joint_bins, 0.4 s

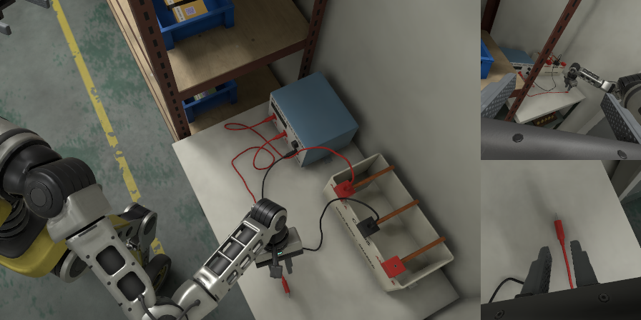R joints -50 53 44 102 -140 96 124, 144 -627 58, -29 -35 -89, -69 73 -7, 26. L joints 23 37 0 132 -67 67 -10, 330 85 395, 8 -99 -7, -94 -9 32, 110. Torso joints 407. Base. Camera 5 -599 1027, 34 18 -92, 45 -89 -1

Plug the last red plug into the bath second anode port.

127 123 121 110 120 106 119 60 128 128 128 128 128 128 128 255 128 128 128 128
